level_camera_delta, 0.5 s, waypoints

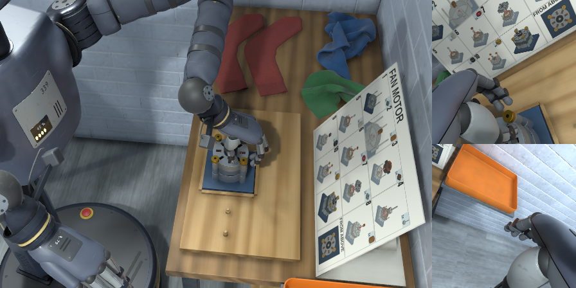R -197 772 353, 0 100 0, 92 0 -38, 96, tips 15 -12 123, 21 106 124, 4 106 125, -13 107 122, -28 104 102. L 64 931 713, 0 100 0, -100 0 -4, 26, tips 15 -26 125, 24 -67 125, 6 -67 125, -10 -41 66, -21 -39 59. Camera 1049, 0 78 63, 100 0 0

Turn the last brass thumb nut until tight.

R500500500 L520501512500500500491t500499500i500500500m500500500r500500499l500500500
